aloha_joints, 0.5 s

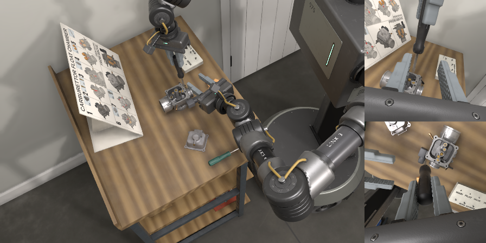R joints 130 11 -128 90 -54 43 -58, 551 -114 1048, -5 11 -99, 75 -65 -11, 19. L joints 89 30 -116 122 18 -26 -101, 508 -50 1000, 42 -89 -17, -91 -42 1, 40. Torso joints 670. Base. Camera 623 654 1989, -3 -50 -86, -96 26 -12
[1.561, 0.527, -2.032, 2.133, 0.321, -0.451, -1.760, 0.37, 2.267, 0.192, -2.230, 1.569, -0.940, 0.757, -1.013, 0.18, 0.670, 0.000, 0.000, 0.000]

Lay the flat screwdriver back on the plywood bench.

[1.550, 0.527, -2.032, 2.129, 0.332, -0.447, -1.773, 0.37, 2.296, 0.218, -2.252, 1.632, -0.844, 0.779, -1.566, 0.00, 0.672, 0.000, 0.000, 0.000]
